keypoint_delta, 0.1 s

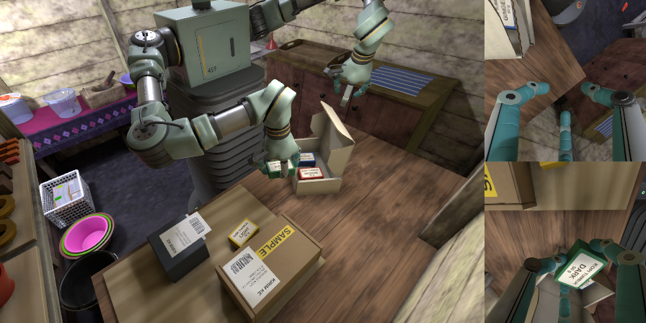R 86 489 465, 12 99 2, -15 0 99, 56, tips 0 -5 145, 44 24 146, -46 25 146. L 338 400 740, 4 95 31, -55 -24 80, 57, tips 0 37 147, 31 -18 146, -32 -18 146. Base. Camera 1435, -4 68 73, 100 6 0

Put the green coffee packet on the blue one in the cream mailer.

R530502570494501513507501485t500506497i488493498m513493499 L500500500498499503503501496t500501499i500500500m500500501 B500500500
